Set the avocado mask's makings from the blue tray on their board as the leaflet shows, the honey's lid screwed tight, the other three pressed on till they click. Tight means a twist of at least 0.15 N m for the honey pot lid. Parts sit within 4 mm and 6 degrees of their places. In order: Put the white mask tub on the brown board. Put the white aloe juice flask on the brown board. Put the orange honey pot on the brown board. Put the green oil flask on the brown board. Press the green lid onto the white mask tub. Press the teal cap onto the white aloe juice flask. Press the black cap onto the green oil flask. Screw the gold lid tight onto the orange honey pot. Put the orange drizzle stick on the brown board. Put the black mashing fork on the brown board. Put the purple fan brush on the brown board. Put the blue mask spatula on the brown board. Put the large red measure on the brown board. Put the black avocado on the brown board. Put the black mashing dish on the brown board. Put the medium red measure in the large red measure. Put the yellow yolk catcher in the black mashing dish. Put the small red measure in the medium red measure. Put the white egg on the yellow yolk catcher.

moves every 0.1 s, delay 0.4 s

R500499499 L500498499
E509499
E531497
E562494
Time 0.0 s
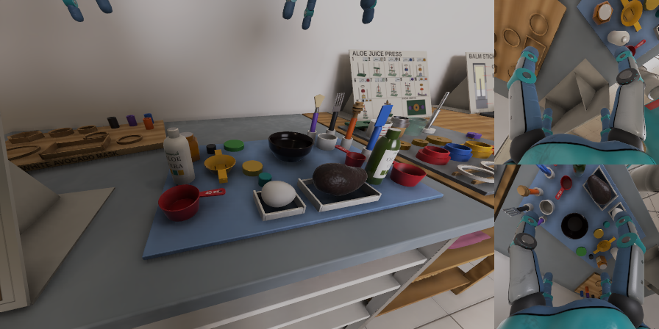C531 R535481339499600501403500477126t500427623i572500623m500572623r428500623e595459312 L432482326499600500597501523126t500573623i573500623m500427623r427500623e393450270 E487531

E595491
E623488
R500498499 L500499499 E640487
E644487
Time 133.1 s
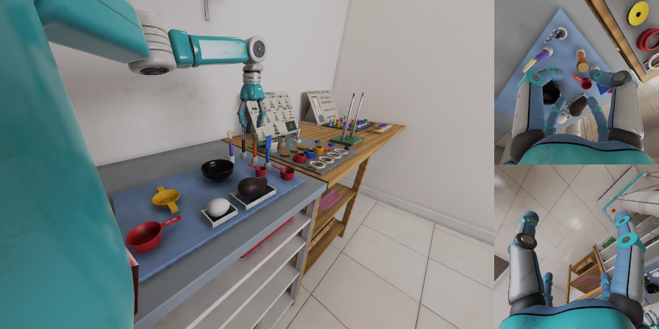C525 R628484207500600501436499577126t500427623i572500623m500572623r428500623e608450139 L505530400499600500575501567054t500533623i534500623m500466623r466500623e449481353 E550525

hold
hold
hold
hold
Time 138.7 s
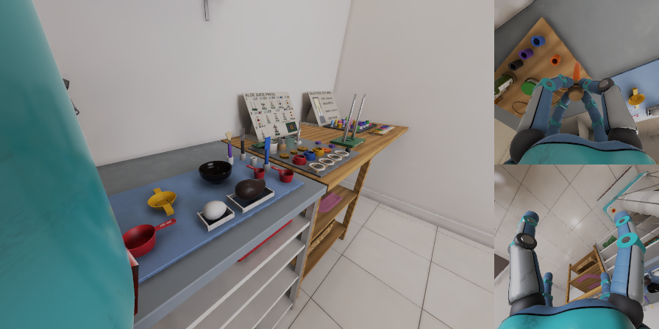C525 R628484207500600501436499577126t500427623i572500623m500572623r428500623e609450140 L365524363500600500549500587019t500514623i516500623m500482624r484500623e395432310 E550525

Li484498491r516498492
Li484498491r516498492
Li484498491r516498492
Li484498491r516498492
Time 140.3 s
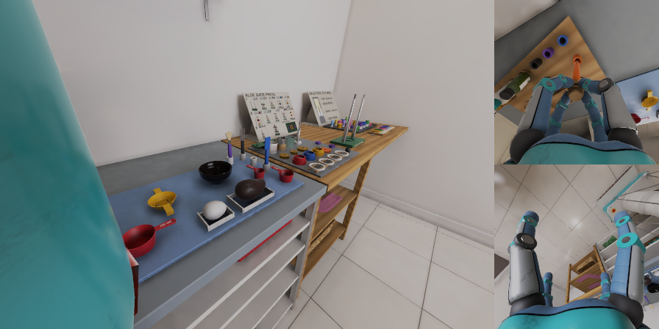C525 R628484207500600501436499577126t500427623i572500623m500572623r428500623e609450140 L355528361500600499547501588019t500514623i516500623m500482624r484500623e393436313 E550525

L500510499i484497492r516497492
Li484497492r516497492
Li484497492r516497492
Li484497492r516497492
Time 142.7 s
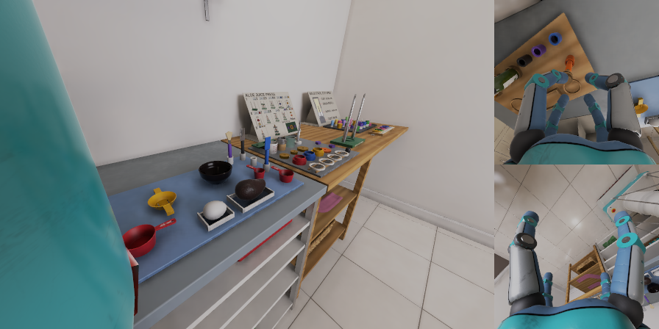C525 R628485207500600501436499577126t500427623i572500623m500572623r428500623e609450140 L364527365500600497530503595039t500526623i526500623m500473623r474500623e395434314 E550525

L559500522500476500500
L560500522500476499500
L560501522500477499500
L560500523500477500500
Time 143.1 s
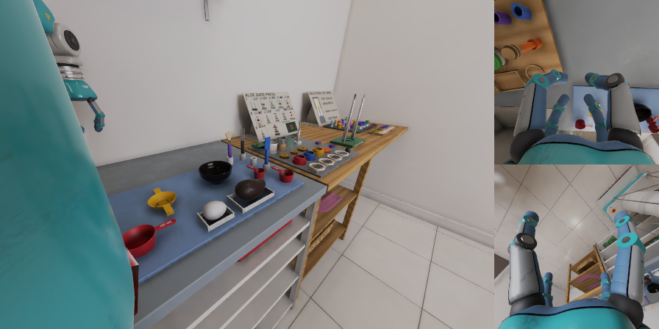C525 R628485207500600501436500577126t500427623i572500623m500572623r428500623e609450140 L389527374499600497496503600039t500526623i526500623m500473623r474500623e401431318 E550525

L559499523500476500500
L560499522500476500500
L559500522501476500500
L559500523501476500500
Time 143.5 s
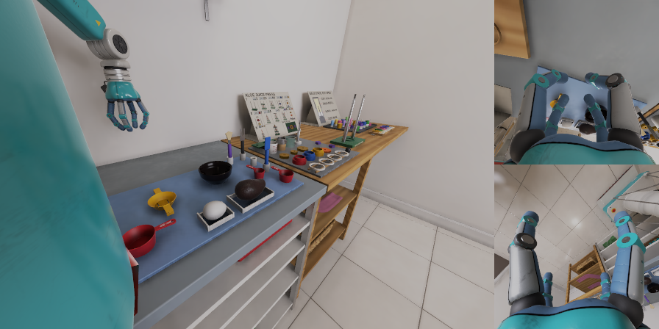C525 R628485207500600501436499577126t500427623i572500623m500572623r428500623e609450140 L415528384500600497463503593039t500526623i526500623m500473623r474500623e404436325 E550525

L559499523501476500500e512564530
L559499523501476500500e529558531
L561499523501477500500e543547529
L560501522500477500500
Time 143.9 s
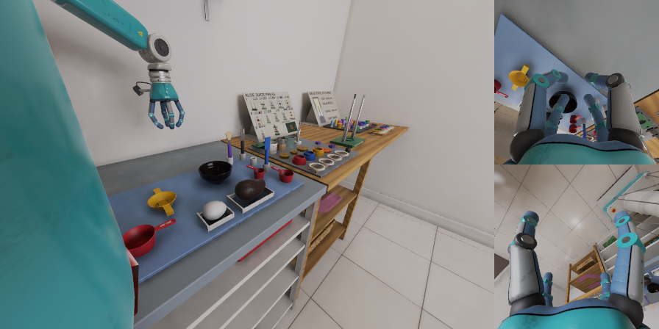C525 R628485207500600501436499577126t500427623i572500623m500572623r428500623e609450140 L441529394500600498433502574039t500526623i526500623m500473623r474500623e404455336 E550525

L560500522501478500500
L559500522501479500500
L557501521501481500500
L548501518501483501500
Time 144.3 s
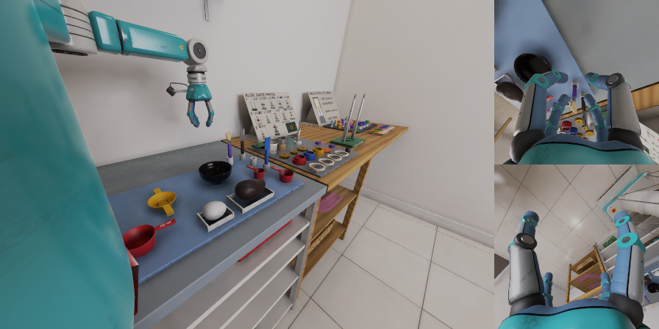C525 R628485207500600501436500577126t500427623i572500623m500572623r428500623e609450140 L467530404501600498412501547039t500526623i526500623m500473623r474500623e421476348 E550525

L534501513501485501500
L519501507501488500500
hold
L500498501
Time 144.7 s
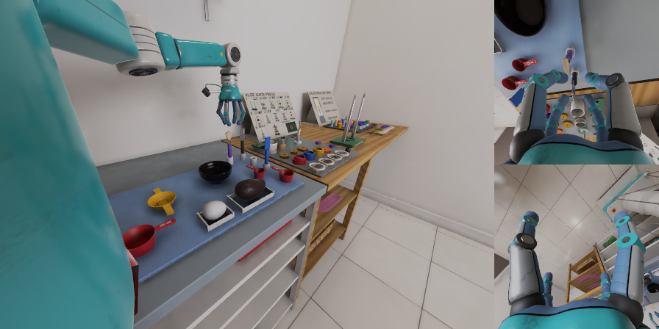C525 R628484207500600501436500577126t500427623i572500623m500572623r428500623e609450139 L490531413500600499402500520039t500526623i526500623m500473623r474500623e450481353 E550525

L499498500
hold
L499505499m500501500
L497516499
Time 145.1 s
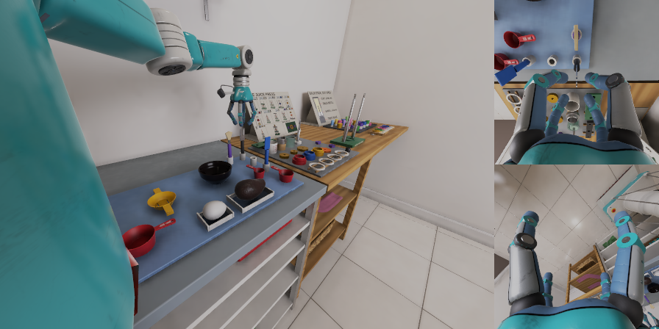C525 R628484207500600501436500577126t500427623i572500623m500572623r428500623e609450140 L495531415500600500400500509039t500526623i526500623m500473623r474500623e458480353 E550525

L498525499500501500500
L499528499
L499525499
L499518500
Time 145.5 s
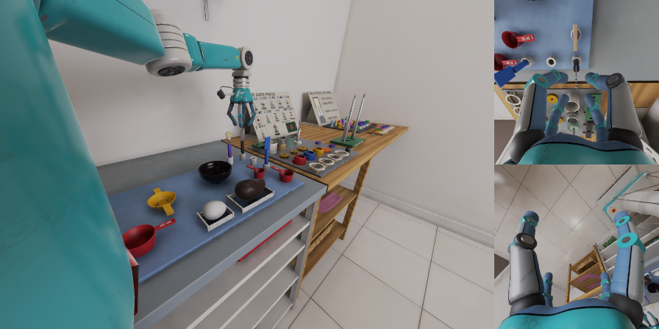C525 R628484207500600501436499577126t500427623i572500623m500572623r428500623e609450140 L495535415500600500400500510039t500526623i526500623m500474623r474500623e457482353 E550525

L499510500
hold
hold
hold
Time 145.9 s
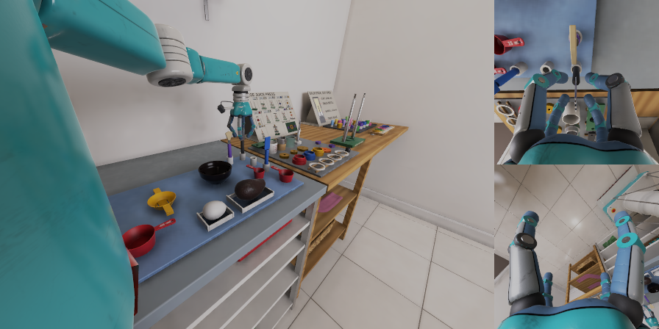C525 R628484207500600501436499577126t500427623i572500623m500572623r428500623e609450140 L495546415500600500401500511039t500526623i526500623m500474623r474500623e459487352 E550525

hold
hold
Lt500494500i495500500m500505500r505500500
hold
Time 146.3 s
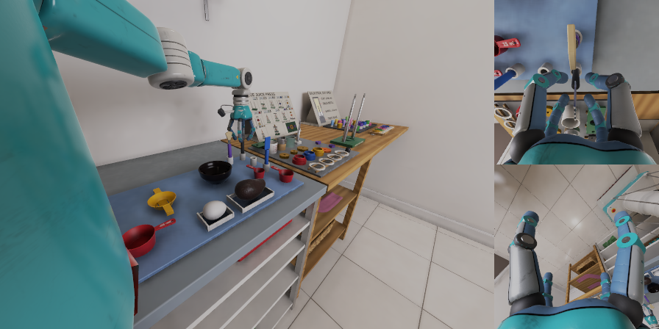C525 R628484207500600501436499577126t500427623i572500623m500572623r428500623e609450140 L495547415500600500401500511039t500526623i526500623m500474623r474500623e459488352 E550525

Lt500494500i495500500m500505500r506500500
Lt500494500i495500500m500505500r506500500
Lt500494500i495500500m500505500r506500500
Lt500494500i495500500m500505500r506500500
